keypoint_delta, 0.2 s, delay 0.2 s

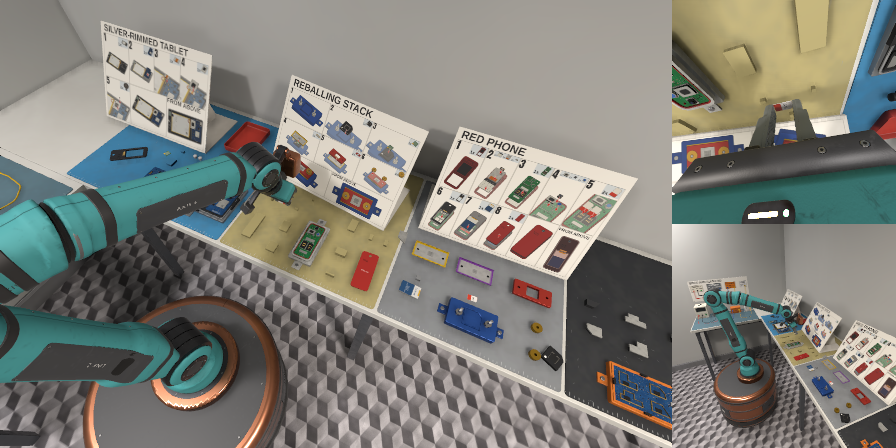R -113 729 585, 15 93 34, -91 -1 42, 24. Camera 780, 5 82 57, 100 -6 0

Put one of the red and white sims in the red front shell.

R503500476523499432576500470
